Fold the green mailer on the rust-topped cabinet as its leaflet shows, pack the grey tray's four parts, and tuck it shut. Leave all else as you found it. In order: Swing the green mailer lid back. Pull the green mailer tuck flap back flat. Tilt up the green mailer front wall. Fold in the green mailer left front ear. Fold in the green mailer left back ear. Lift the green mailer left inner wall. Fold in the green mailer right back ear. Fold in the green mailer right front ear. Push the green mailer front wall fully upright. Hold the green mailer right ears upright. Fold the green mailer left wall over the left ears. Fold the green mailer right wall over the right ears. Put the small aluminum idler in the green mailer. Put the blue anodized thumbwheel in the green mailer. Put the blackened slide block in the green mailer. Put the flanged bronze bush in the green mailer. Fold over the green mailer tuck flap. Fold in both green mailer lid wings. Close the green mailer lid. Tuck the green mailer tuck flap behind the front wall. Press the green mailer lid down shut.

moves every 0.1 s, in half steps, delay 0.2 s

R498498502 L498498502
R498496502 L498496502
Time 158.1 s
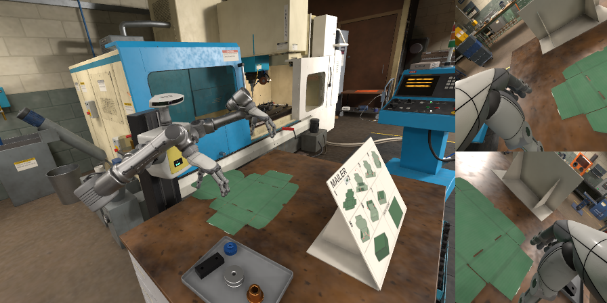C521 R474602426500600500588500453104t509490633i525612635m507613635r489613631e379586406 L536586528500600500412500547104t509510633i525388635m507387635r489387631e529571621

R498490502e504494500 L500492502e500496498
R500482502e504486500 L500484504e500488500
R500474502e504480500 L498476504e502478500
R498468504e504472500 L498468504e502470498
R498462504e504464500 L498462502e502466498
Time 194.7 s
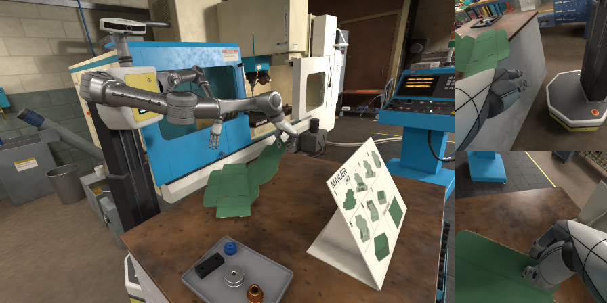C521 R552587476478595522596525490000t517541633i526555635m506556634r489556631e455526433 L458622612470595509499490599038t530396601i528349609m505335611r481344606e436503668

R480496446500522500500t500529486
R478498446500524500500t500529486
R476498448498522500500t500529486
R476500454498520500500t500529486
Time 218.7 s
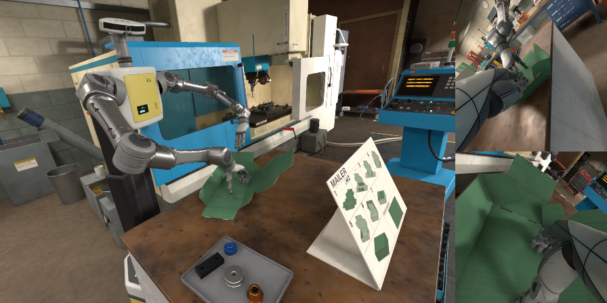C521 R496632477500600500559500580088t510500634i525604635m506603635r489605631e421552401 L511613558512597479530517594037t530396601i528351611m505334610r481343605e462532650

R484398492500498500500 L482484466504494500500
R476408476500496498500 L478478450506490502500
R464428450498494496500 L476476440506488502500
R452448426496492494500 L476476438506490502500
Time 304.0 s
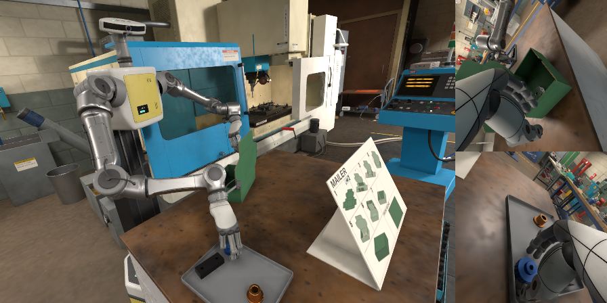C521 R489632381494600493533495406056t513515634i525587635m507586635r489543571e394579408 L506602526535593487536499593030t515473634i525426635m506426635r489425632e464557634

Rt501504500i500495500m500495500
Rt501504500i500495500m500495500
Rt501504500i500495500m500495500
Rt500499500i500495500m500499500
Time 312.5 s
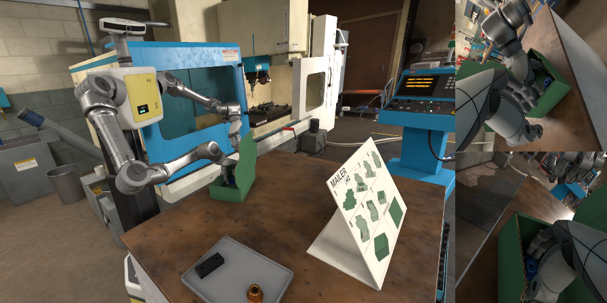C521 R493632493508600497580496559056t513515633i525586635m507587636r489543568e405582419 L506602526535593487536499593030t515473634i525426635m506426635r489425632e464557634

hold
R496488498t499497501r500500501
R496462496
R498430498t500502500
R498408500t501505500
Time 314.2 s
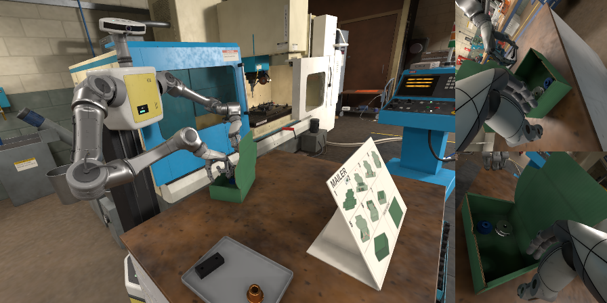C521 R480607454505600497594496535054t513515635i525586635m507586636r489543572e383567392 L506602526535593487536499593030t515473634i525426635m506426635r489425632e464557634

R497498402500532502500
R511498408502536504500
R521500412502538504500
R525498412502540502500
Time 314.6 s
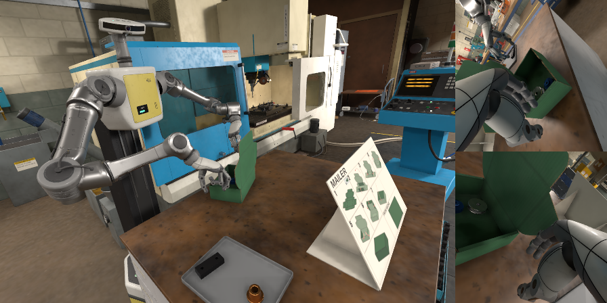C521 R476606430503600498599497511054t513515635i525586635m507586636r489543572e371563387 L506602525535593487536499593030t515473634i525426635m506426635r489425632e464557634

R523498412500540502500
R519498414500540502500e516496500
R509498416500540502500
R493500418502538502500
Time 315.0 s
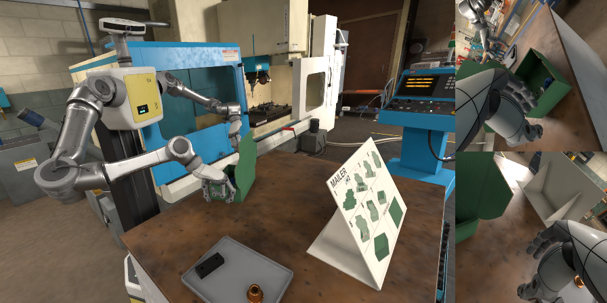C521 R481607411500600500598500483054t513515635i525586635m507586636r489543572e372562386 L506602525535593487536499593030t515473634i525426635m506426635r489425632e464557634

R479500420502538502500
R475500422500540502500
R475500422500540504500
R477502422502538504500
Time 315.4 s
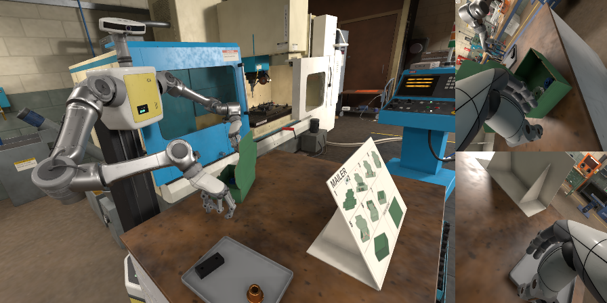C521 R480607393498600502590502456054t513515635i525586635m507586636r489543572e370561386 L506602525535593487536499593030t515473634i525426635m506426635r489425632e464557634

R477502420502538504500
R475502422500538504500
R478520436500532502500e504504502
R486556462500520500500e506518512
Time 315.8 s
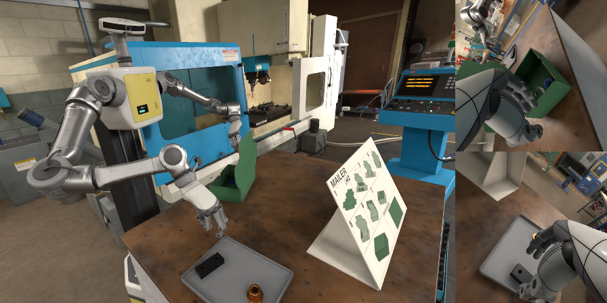C521 R475607376497600505573506432054t513515635i525586635m507586636r489543572e369561385 L506602525535593487536499593030t515473634i525426635m506426635r489425632e464557634

R494564486
R498536500498502500500
hold
hold
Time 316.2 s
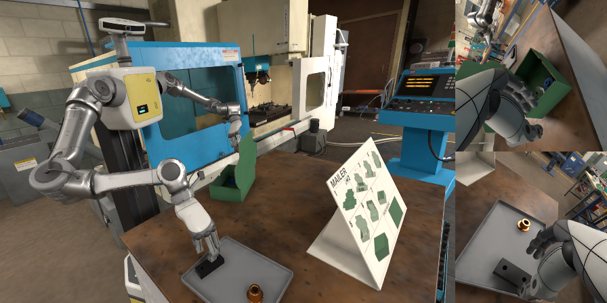C521 R472616366497600507562507422054t513515635i525586635m507586636r489543572e368563387 L506602525535593487536499593030t515473634i525426635m506426635r489425632e464557634

hold
hold
hold
R500496502
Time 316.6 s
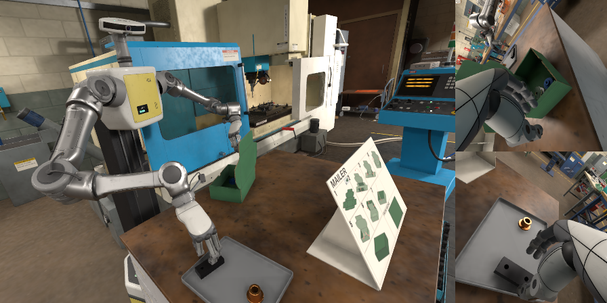C521 R473618367497600506561507421054t513515635i525586635m507586636r489543572e369564387 L506602525535593487536499593030t515473634i525426635m506426635r489425632e464557634

hold
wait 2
R500514500t501503500i500497500m500497500
R502532498t500507499m500496499r500500499
R502542500t500501500i500499500m500499500r500501500
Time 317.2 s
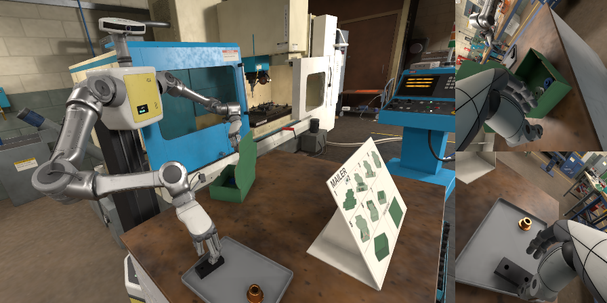C521 R473617367497600506562507421054t513515635i525586635m507586636r489543572e369564387 L506602525535593487536499593030t515473634i525426635m506426635r489425632e464557634

R502540500t500500499i500499500m500499500
R504532498t500499500m500501500
R504524496
R504516496r500499500
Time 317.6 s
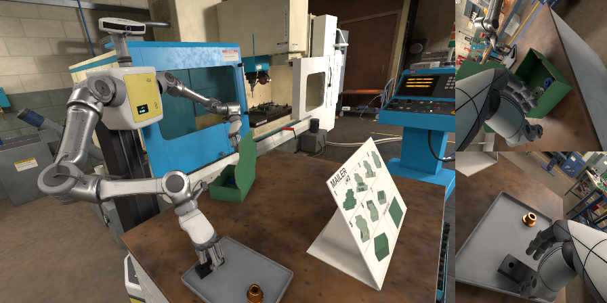C521 R473624367497600506562507422048t513519634i525583635m507583635r489544571e370567390 L506602525535593487536499593030t515473634i525426635m506426635r489425632e464557634

R502512496
R500512498m500499500
R498514502
R496510502
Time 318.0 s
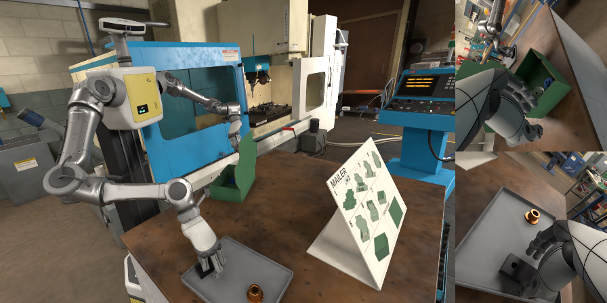C521 R475630365497600506562507422048t513519634i525583635m507583635r489543572e372569391 L506602525535593487536499593030t515473634i525426635m506426635r489425632e464557634

hold
R498500502t500502500
hold
Rt500501500i500499500m500499500
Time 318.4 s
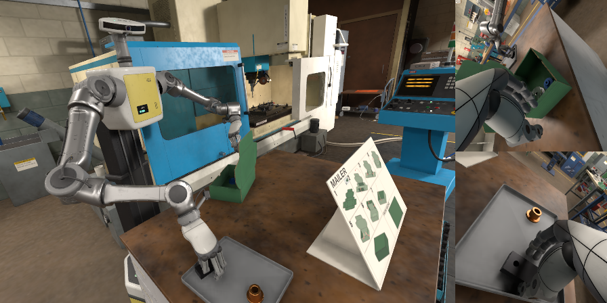C521 R475632365497600506562507422049t513518634i525582635m507582635r489543572e372570392 L506602525535593487536499593030t515473634i525426635m506426635r489425632e464557634

Ri500495500m500496500
Rm500496500
Ri500495500m500496500
Ri500495500m500496500
Rm500496500
Ri500495500m500496500
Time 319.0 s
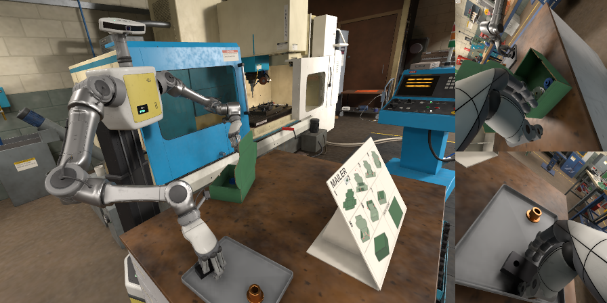C521 R475632365497600506562506421044t513518634i525578635m507578635r489543572e372570392 L506602525535593487536499593030t515473634i525426635m506426635r489425632e464557634

Ri500495500m500496500
Ri500495500m500496500
Ri500495500m500496500
Ri500495500m500496500
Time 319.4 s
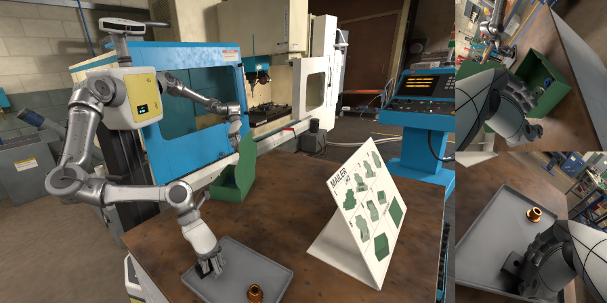C521 R475632365497600506562507421039t513518634i525572635m507573635r489543572e372570392 L506602525535593487536499593030t515473634i525426635m506426635r489425632e464557634

Ri500495500m500496500
Ri500495500m500496500
Ri500499500m500496500
Rm500495500
